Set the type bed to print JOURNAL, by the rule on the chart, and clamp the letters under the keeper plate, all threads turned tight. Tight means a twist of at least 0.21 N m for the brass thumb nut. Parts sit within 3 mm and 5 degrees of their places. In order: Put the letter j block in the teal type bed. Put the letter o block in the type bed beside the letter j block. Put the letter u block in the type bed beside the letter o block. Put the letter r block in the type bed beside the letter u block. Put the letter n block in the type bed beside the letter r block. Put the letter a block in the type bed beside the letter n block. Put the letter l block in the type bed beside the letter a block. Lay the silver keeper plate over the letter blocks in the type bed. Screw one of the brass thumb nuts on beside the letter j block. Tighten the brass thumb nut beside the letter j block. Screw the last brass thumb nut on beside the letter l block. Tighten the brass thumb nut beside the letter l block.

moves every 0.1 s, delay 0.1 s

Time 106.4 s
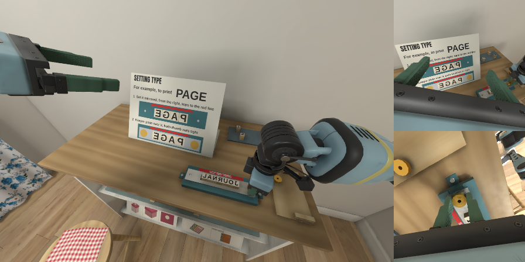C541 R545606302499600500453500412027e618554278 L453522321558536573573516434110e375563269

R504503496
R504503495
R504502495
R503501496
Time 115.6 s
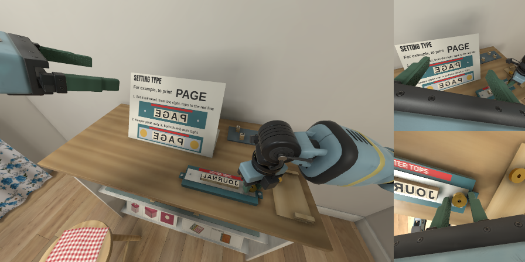C541 R544606302501600500589499545035e616559278 L452522321558537573573516434110e375563269

R501500500499441499500
R501500500499441499500
R500500500498441500500
R500500500498441499500
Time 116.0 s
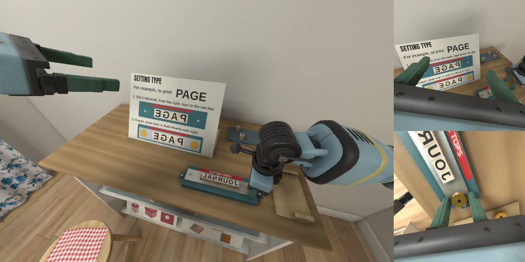C541 R545606302500600501522499598035e617558278 L453522321558536573573516434110e375563269

R500500500499441499500
R500500500499441500500e501494500
R500500500498441500500
R500500500498441499500
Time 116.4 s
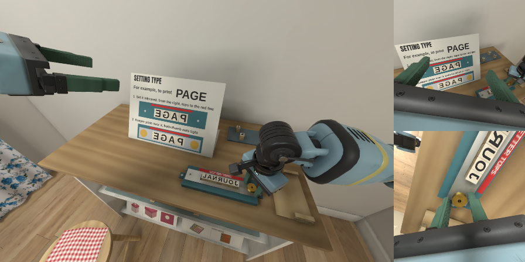C541 R545606302500600501438500579035e617556278 L452522321558536573573516434110e375563269

R500500500499441499500
R500500500499441499500
R500500500499441499500e501495500
R500500500498440499500
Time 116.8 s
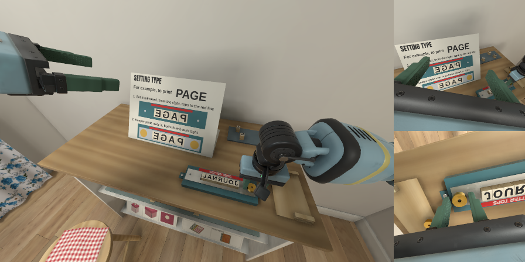C541 R545606302500600500400500503035e617555278 L452522321558537573573516434110e375563269

R500500500498441499500
R500501500498443499500
R500500500499453500500
R500500500500468500489
